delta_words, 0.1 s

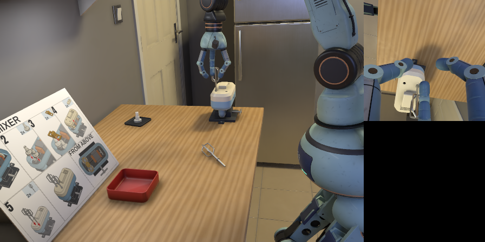R 91 318 1231, -6 100 -6, -86 -2 51, 40, tips 0 -28 147, 24 14 146, -24 14 146. Base. Camera 550, -3 37 93, 100 7 0

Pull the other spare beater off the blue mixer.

R right 14 up 27 away 39 tipaway 4 ccw 7 tipleft 5 close 1t500499499i500500500m499500500 B500500500
